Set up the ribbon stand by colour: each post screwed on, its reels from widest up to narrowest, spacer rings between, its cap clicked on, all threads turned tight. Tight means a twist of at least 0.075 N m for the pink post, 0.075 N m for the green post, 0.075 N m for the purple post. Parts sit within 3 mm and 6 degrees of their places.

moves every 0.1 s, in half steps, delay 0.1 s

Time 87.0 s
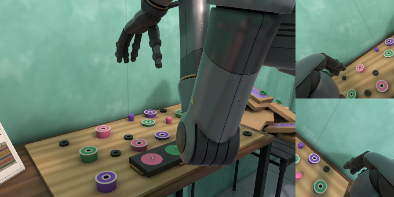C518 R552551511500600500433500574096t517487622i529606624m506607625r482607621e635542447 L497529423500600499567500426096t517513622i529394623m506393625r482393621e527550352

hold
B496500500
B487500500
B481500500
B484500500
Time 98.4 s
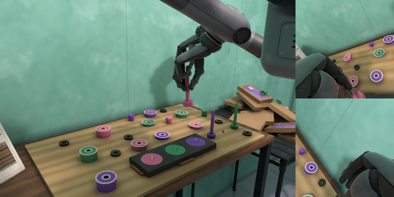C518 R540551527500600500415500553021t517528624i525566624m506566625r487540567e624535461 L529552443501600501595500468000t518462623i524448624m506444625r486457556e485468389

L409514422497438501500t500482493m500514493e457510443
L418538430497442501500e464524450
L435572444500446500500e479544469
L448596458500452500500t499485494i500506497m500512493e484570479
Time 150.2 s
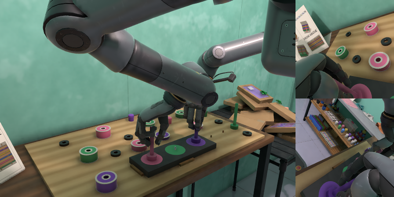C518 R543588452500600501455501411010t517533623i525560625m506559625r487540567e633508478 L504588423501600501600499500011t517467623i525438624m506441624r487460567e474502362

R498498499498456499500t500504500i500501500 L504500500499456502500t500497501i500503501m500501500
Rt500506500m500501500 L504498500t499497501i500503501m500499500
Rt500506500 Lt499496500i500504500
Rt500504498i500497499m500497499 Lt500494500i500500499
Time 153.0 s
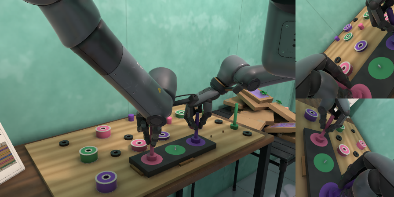C518 R543588450500600499401500517000t511540622i524553623m506558624r486543557e656529456 L504588422500600500528500404000t517461623i524443625m506445624r486457556e466482346

hold
Rt514530485m500484491 L501500503500488500500
hold
hold
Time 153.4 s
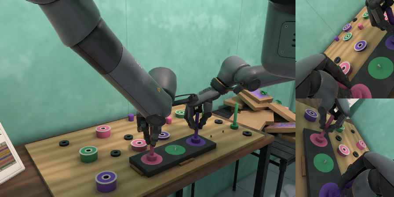C518 R543588450499600499401499512000t512540622i524554623m506558624r486543557e656528457 L504588422500600500531500405000t517461623i524443625m506445624r486457556e466482346

L496502502500516500500t503476489i499514494m500509495
L495502504500532500500t503478490i499513495m500508496
L495500504500538500500t503475488i499514494m500509495
Rt514530485i499492496 L495500504500540500500t503471486i499516493m500510495
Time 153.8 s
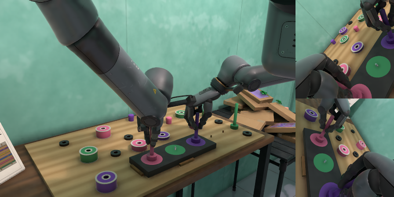C518 R543588450499600499401499512000t512540622i524554623m506558624r486543557e656528457 L504588422500600500520500402000t517461623i524443625m506446624r486457556e466481345

L496500502500540500500t503469484i499518492m500511494
L495500504500540500500
L497500505500540500500t502469485m500510495
Rt515530484 L497500505500538500500m500509495
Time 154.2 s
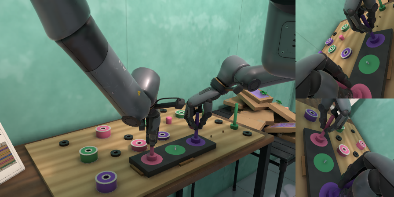C518 R543588450499600500401500512000t512540622i524554623m506558624r486543557e656528457 L503588422500600500490500400000t519461623i524443625m506448623r486457556e466479343

L497500505500528500500
L497500505500518500500
L497500505500514500500t500470485m500507496
L498500503500514500500
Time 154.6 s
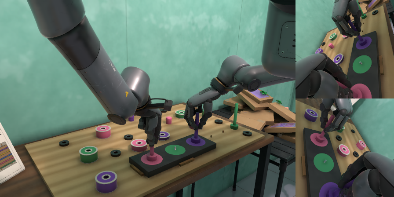C518 R543588450499600500401500512000t513540622i524554623m506558624r486543557e656528457 L503588422500600500469500405000t519460623i524443625m506449623r486457556e466479343

L499500506500514500500
L499500506502514501500
L499500506502514501500
Rt515530484 L499500506500512500500
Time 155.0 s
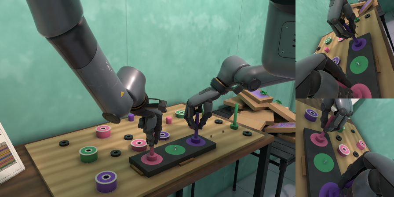C518 R543588450499600500401500512000t513540622i524554623m506558624r486543557e656528457 L503588422500600500459500409000t520460623i524442625m506449623r486457556e466479343

L499500506500512500500t498471485i498519492m500506497
L499500506500514500500
L500500504500514500500
Rt504524487m500483490 L499500506500514500500
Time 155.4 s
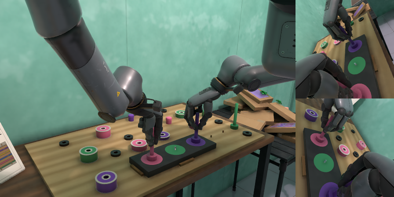C518 R543588450499600500401499512000t523543622i524554623m506558624r486543557e656528457 L503588421501600500451500413000t520460623i524442625m506449623r486457556e466479343

Rt496521489i499488495m500487493 L499500506502514501500
L500500504501512503500t496471485i498520491
L499500506499512502500
L500500507500514500500
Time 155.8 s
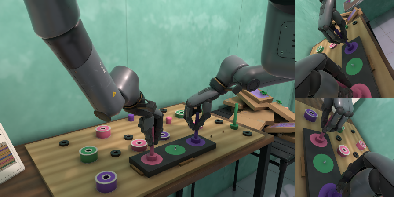C518 R542588450499600500401499512000t525547620i524558624m506556624r486543557e655528457 L503588421500600500442500418000t520459623i524442625m506449623r486457556e466479344

R502500501500500500500 L502500501500496500500
hold
R502500501t496521489i499486494m500487493
hold
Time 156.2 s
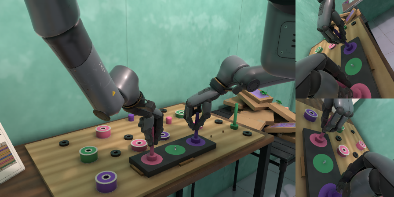C518 R542588450499600500401499512000t525547620i524558624m506556624r486543557e655528457 L503588421500600500442500419000t520459623i524442625m506449623r486457556e466479344

L501500503t495472485m500505497
R501500503498506499500 L501500503500506500500
R500498507500524500500t495515493i499489496m500491495r500500499 L501500505500526500500
R499498509501544498500t495511495i499491497m500492496 L502500508499544502500
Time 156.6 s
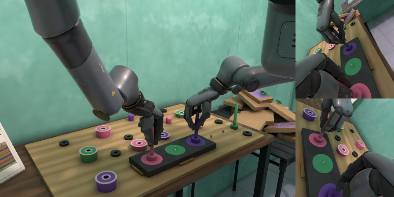C518 R542588450499600500401499516000t525547621i524558624m506555624r486543557e655529456 L503588421500600500438500421000t520459623i524442625m506449623r486457556e466479344

R498498511501552498500t495513494i499490497 L502500508501552503500
R501498510500548500500t496517492i499489496m500490495 L502500508500548500500t494472486i498521491
R503498511500530500500t497520490i499487495m500488494 L503498506500530500500t502472486i498519492m500510494
Rt498523488i499486494m500487493r500500501 L505498507
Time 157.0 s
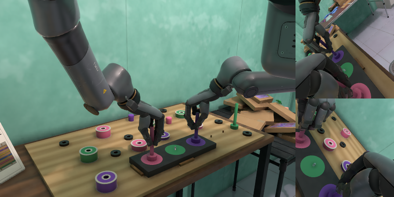C518 R541588450500600499412500548000t524546621i524557624m506556624r486543556e654538446 L502588421500600500416500446000t520458622i524442625m506450623r486457556e467480350

Rt498523487
R504498509503502499500t498524487i499486494m500486492
Lt498473486m500507495
hold
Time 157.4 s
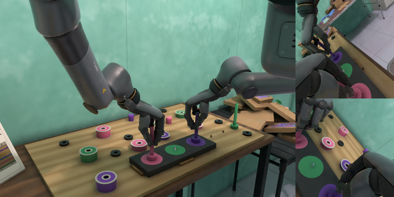C518 R541588450500600500413500550000t524546621i524557624m506556624r486543557e653539444 L502588422500600500415500448000t522457622i524442625m506451622r486457556e467480351

Rt497523488m500487493 Lt498481491i499514495m500505497
Rt497512494i499492497m500493496r500499502 Lt499494498i500504499m500502499
R503496511t494495500i500502499m500503499r500497506 Lt500501500i500499500m500499500
Rt493483502i501508500m500509500r500499506 L504496505t500501500i500499500
R504492509t492482502i501508501m500510501r500499506 L504492505t499499500i500501500
R507472508t491481502m500508501r500500505 L504472505t499499500i500500499m500499500
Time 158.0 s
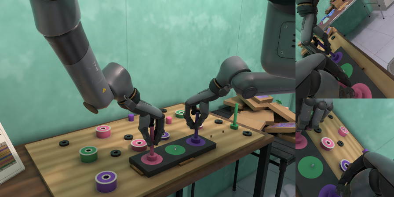C518 R541587450500600500413500550000t524542622i525559624m506559623r487541562e653539444 L502588422500600500414500448000t524460623i525440626m506450622r486457556e467480351

R508446507500498500500t491487501m500503501r500499504 L505444503t499503499i500497499m500495500
R506416506500490500500t498496500i500501500e503472539 L502412501500494500500t496510499i501491499m500485501r500502505
R511404518500478500500t501502500e512454555 L492404507500486500500t494517498i501486499m500478501r500501505
R528432551499458497500t502504500 L464448535500468500500t493524499i501485500m500478502r500501505
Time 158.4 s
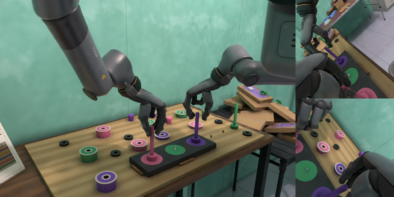C518 R542576452500600501412500548026t514523624i525565625m506566625r487540567e653536448 L503577423500600500415500447009t522466623i525436625m506444622r487458557e467472348

R548468581499442497500 L440498565498452499500t497520500i501484500m500481501r500500506
R553494588498434499500t501502500 L428514581498442499500t499517501i502484500m500483501r500501505
R555508585498432499500 L426510584500436500500t500509501i501490500r500501504
R557510577500434500500 L428504576502434501500
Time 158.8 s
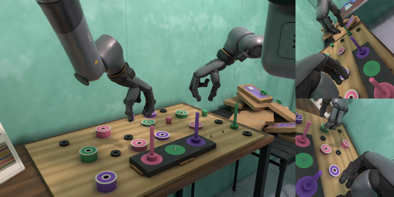C518 R551567466501600501401501510022t516527624i525565625m506566625r487540567e664514462 L492571434500600499437500423056t517490623i527417625m506418624r487459565e467469350

R564510569499436502500 L432500569502436501500
R572510563500436500500 L431500571502436501500
R581512560498434499500 L431504576502434501500
R592518557498436499500 L430520577502434501500
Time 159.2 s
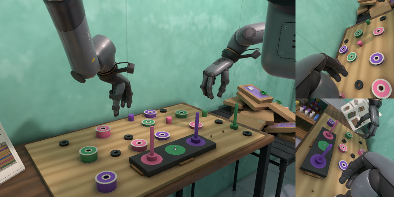C518 R565569482500600502408501462022t517528624i525565625m506566625r487540567e667494468 L476572450500600499480500402066t517495624i527412625m506412625r487460566e469468360

R596522550497444501500 L431540576499434502500
R581524535498462499500 L439562566499440502500
R558520520499480497500 L450576554502450504500
R532512509 L467572534502468504500
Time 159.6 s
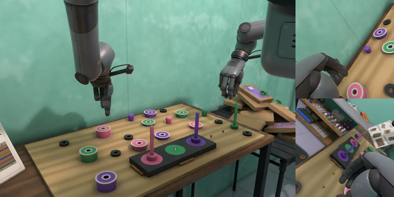C518 R583573492498600501430499429022t517528624i525565625m506566625r487540567e668494467 L462580467501600499528499404066t517495624i527412625m506412625r487460566e477472378

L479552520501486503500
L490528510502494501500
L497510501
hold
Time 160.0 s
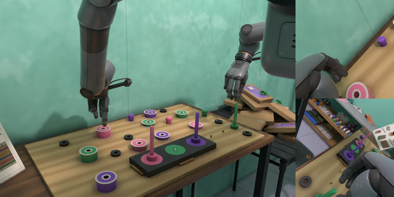C518 R587575493499600501432500427022t517528624i525565625m506566625r487540567e668493467 L457591472501600500542499409066t517495624i527412625m506412625r487460566e483483386

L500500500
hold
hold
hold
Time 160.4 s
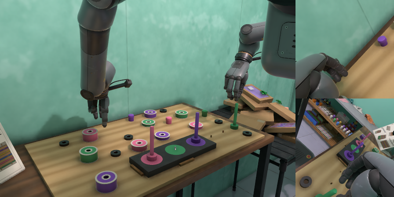C518 R587575493500600501432500427022t517528624i525565625m506566625r487540567e668494467 L457592472500600500543500410066t517495624i527412625m506412625r487460566e482484386

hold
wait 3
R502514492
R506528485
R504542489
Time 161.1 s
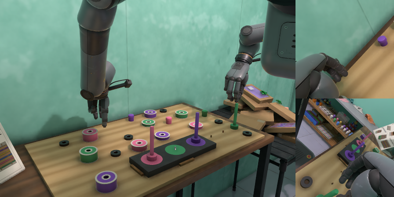C518 R587577492500600501432500427022t517528624i525565625m506566625r487540567e668494466 L457592472500600500543500410066t517495624i527412625m506412625r487460566e482484386

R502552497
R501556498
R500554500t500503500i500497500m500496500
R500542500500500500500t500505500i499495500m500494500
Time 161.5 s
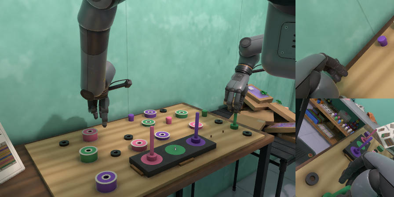C518 R588588491500600500432500427021t517528624i525565625m506566625r487540567e667500466 L457592472500600500543500410066t517495624i527412625m506412625r487460566e482484386

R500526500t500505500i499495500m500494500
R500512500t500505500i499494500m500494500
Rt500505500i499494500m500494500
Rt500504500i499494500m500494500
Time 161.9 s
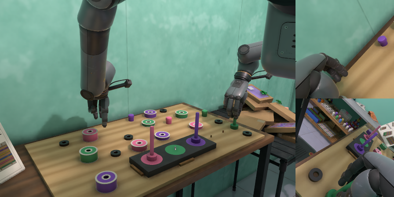C518 R588593491500600500432500427009t517534624i525559625m506559625r487540567e665505465 L457592472500600500543500410066t517495624i527412625m506412625r487460566e482483386

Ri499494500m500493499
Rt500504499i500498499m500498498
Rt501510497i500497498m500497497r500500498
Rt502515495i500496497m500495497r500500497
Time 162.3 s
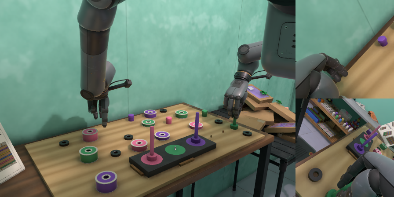C518 R588593491500600501432500427004t516534624i524555625m506555625r487540567e665505465 L457592472500600500543500410066t517495624i527412625m506412625r487460566e482484386

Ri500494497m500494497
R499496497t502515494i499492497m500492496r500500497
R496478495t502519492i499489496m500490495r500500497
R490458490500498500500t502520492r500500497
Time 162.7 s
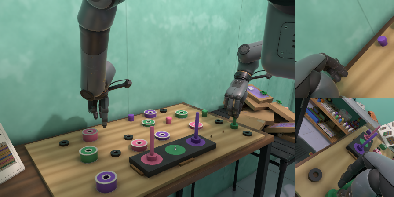C518 R588592491500600500432500427002t517537623i524556624m506555625r487540563e665505465 L457592472500600500543500410066t517495624i527412625m506412625r487460566e482484386

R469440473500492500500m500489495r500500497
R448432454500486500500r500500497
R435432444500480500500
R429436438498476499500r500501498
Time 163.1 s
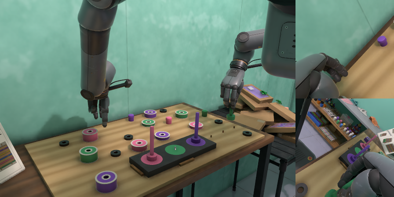C518 R580579484500600501438500422001t517538623i524555624m506555625r487540559e666500467 L457592472500600500543500410066t517495624i527412625m506412625r487460566e482484386

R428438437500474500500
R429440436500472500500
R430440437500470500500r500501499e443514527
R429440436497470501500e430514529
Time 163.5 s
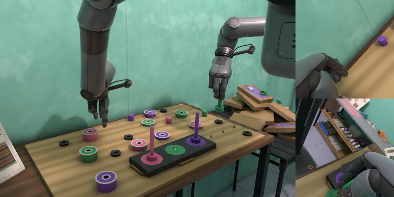C518 R564566470500600501455501411001t517538623i524555624m506555625r487541558e658503471 L457592472500600500543500410066t517495624i527412625m506412625r487460566e482483386

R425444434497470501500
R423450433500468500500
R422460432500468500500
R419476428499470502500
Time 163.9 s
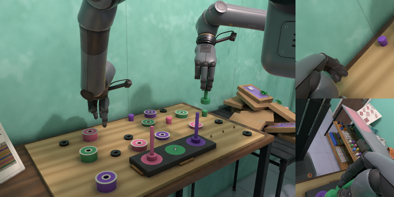C518 R547554456500600501478501402001t517538623i524555624m506555625r487542557e640507477 L457592472500600500543500410066t517495624i527412625m506412625r487460566e482484386

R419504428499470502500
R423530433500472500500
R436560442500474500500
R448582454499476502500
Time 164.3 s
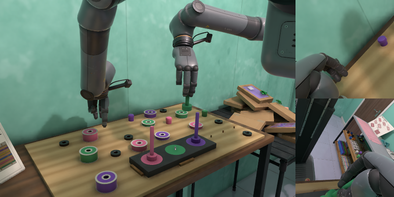C518 R530557440500600500501500400001t517538623i524555624m506555625r487542557e616513477 L457592472500600500543500410066t517495624i527412625m506412625r487460566e482483386

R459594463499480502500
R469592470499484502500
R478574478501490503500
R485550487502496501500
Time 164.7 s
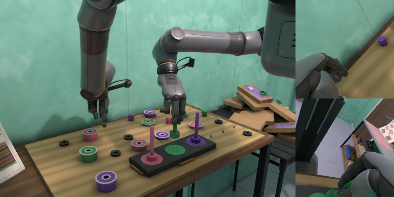C518 R522577433500600499515499401001t517538623i524555624m506555625r487542557e602520470 L457592472500600500543500410066t517495624i527412625m506412625r487460566e482483386

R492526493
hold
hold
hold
